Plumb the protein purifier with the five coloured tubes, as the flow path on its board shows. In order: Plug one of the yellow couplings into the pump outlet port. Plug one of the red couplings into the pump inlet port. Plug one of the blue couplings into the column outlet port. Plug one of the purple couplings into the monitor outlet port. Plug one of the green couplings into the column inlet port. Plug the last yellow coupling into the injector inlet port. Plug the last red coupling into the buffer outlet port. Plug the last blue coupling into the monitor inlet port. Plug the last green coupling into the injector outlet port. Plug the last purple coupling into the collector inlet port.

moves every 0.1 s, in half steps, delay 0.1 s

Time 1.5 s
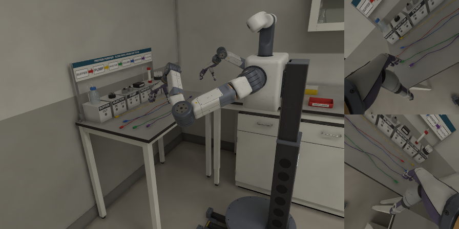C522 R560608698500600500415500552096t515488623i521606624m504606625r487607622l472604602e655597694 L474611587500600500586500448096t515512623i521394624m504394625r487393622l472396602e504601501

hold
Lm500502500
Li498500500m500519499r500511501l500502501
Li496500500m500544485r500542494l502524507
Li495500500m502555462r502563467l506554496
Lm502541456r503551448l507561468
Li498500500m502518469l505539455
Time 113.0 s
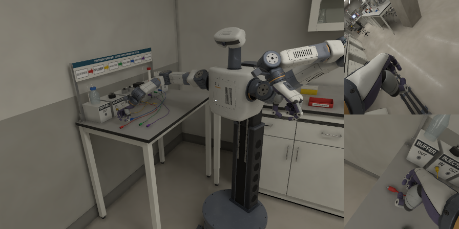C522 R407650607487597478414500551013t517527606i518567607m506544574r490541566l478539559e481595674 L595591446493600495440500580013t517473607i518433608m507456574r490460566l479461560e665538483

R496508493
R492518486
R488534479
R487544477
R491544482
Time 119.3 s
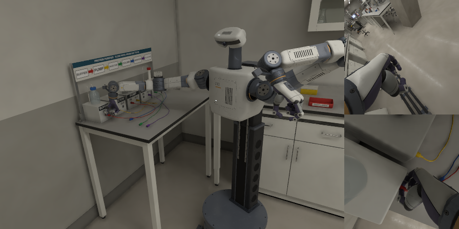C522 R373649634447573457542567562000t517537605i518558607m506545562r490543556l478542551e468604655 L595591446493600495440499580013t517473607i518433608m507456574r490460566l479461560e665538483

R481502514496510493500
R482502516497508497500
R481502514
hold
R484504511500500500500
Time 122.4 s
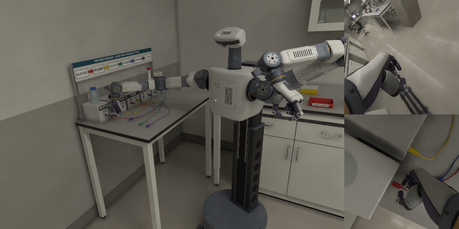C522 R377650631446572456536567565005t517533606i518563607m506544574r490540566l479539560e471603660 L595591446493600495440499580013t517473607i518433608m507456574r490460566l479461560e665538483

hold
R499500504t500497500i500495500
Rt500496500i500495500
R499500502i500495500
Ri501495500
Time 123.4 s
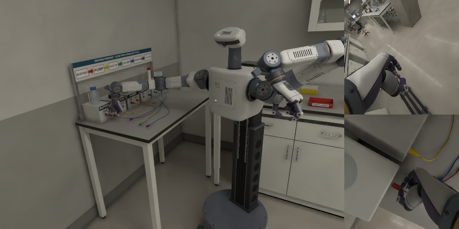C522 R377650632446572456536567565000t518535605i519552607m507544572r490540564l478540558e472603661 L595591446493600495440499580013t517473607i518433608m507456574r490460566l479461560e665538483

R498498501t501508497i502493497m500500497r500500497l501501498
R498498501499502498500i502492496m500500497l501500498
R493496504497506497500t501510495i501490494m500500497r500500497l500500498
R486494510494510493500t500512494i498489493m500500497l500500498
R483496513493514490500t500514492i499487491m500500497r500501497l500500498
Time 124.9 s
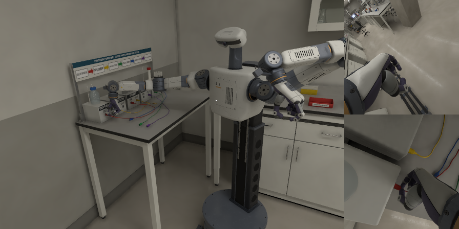C522 R376649632448574458549566557000t516538606i519552608m507545563r490542556l478542551e468604654 L595591446493600495440499580013t517473607i518433608m507456574r490460566l479461560e665538483

R486504525496508495500
R485502519
R486500517
R484502517500504500500
R485504519
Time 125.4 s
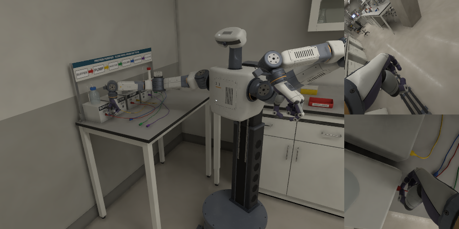C522 R376649633449575458553566554000t516538606i519552608m507545563r490542556l478542551e467603653 L595591446493600495440499580013t517473607i518433608m507456574r490460566l479461560e665538483

hold
hold
hold
R489504513507490510500
R494504508511478518500
R501502502512476519500
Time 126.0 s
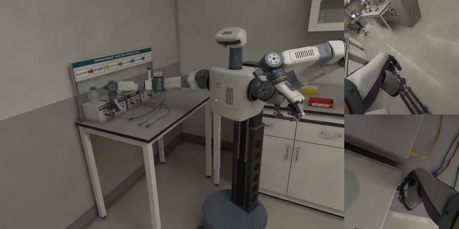C522 R376649633448575458551566555000t516538606i519552608m507545563r490542556l478542551e467603653 L596592446493600495440499580013t517473607i518433608m507456574r490460566l479461560e665538483

R506502498508480514500t505520486i505481485r500501500
R505502496
R505500496501494504500
hold
hold
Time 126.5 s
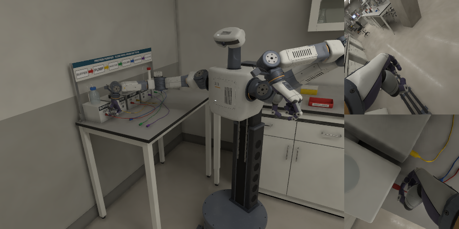C522 R376649633446572456537567565000t517538606i519551608m507545563r490543556l478542551e471603661 L594591447493600495440500580013t517473607i518433608m507456574r490460566l479461560e664538483

hold
R502498499
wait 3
Rt503519488i504482487
R503498497t502510493i502492493m500500502r500498502l500499501
R503498495t500497500i499507499m500499507r500498506l500499504
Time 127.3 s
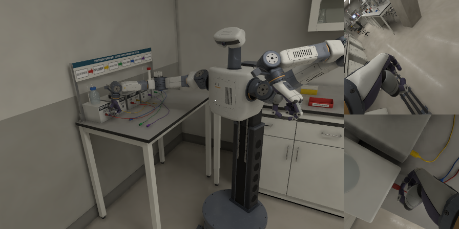C522 R376649633447572456536567565000t517538606i519551608m507545563r490543556l478542551e471603661 L595591446493600495440500580013t517473607i518433608m507456574r490460566l479461560e665538483

Rt500490501i498515500m500499510l501498508
Rt500488501i498515500r500499504
Rt500491501i499510501m499500505r500500502
Rt500497499i500503500r500500502
Rr500500502l500499501
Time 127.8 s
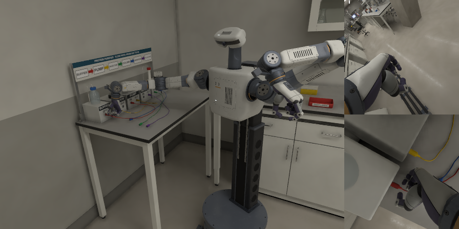C522 R377649632446572456536567565014t517526607i517567607m506544573r490541563l479540559e472603661 L595591446493600495440499580013t517473607i518433608m507456574r490460566l479461560e665538483

Rt500501500i500499500r500500502
Rr500500502
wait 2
R506498500
R517490501
R535478498
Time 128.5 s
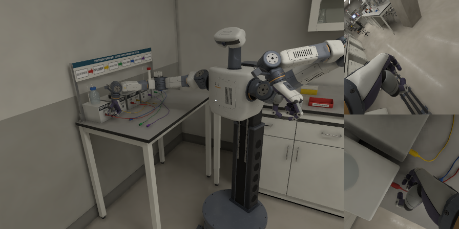C522 R377649632446572456536567565013t518527607i518567608m506544574r490540566l478539560e472603661 L595591446493600495440499580013t517473607i518433608m507456574r490460566l479461560e665538483

R556458492
R570444484504494499500
R571440473512480497500
R563450467521464494500
R550464465529450492500
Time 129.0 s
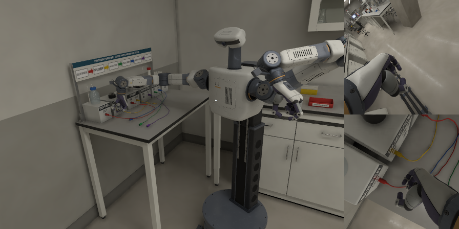C522 R390639630449573456533565569013t518527607i518567608m506544574r490540566l478539560e478596670 L595591446493600495440500580013t517473607i518433608m507456574r490460566l479461560e665538483

R542476471533442491500
R543488481535438490500
R545496497533438492500
R544506514535440498500
R541514526533440505500
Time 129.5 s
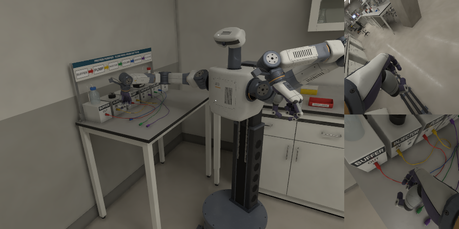C522 R402634624474588459499542591013t518527607i518567608m506544574r490540566l478539560e479595672 L595591446493600495440500580013t517473607i518433608m507456574r490460566l479461560e664538483

R537522529532440511500
R536526529532440516500
R535530527532440516500
R534534525529444514500
R534542525522454512500
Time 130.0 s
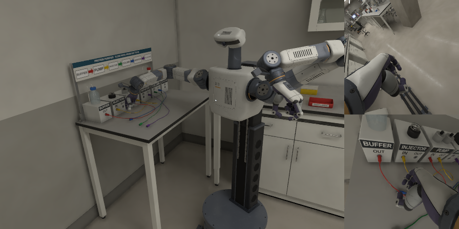C522 R412640631483595475451514586013t518527607i518567608m506544574r490540566l478539560e490584682 L595591446493600495440499580013t517473607i518433608m507456574r490460566l479461560e665538483

R531544527515468510500
R526542524
R517530516502496501500
R509516508
hold
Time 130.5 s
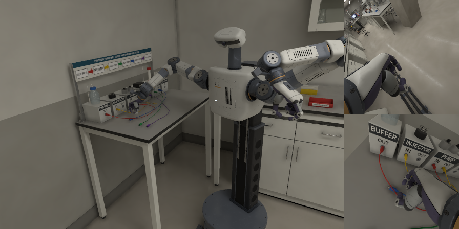C522 R418649637481597482431500572013t518527607i518567608m506544574r490540566l478539560e498575686 L595591446493600495440499580013t517473607i518433608m507456574r490460566l479461560e665538483

hold
hold
R504500499t499491500i499510500
R512500499497500497500t497483508i497519512
R524500497494500493500t497481514i498517514
R532498497489498491500t498486512
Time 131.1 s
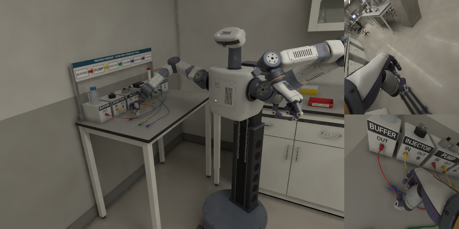C522 R420650637482597482431501573025t517520609i516576611m506544574r490540566l478539560e498575686 L595591446493600495440500580013t517473607i518433608m507456574r490460566l479461560e665538483

R540498495486498487500t498493507i500504504e529482513
R543496496486498487500t500498502i500502501
R543498496486500487500t500500501
R539498497488500487500t501500500
R530498497491500490500
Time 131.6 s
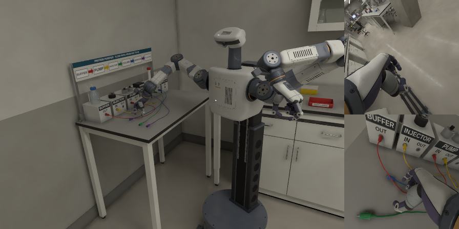C522 R429650636491596472431514571045t514506622i515588622m506544574r490540566l478539560e504570688 L595591446493600495440499580013t517473607i518433608m507456574r490460566l479461560e665538483

R520498496
R510500499498498499500
hold
R500502500499500498500
hold
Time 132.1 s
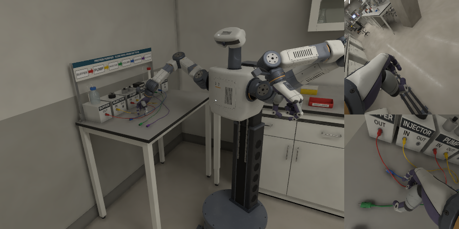C522 R434649636495594468432521570045t515506621i515588622m506544574r490540566l478539560e507567689 L595591446493600495440499580013t517473607i518433608m507456574r490460566l479461560e665538483

R500500500
hold
R500502500
R500506500
R500512500
R500520500
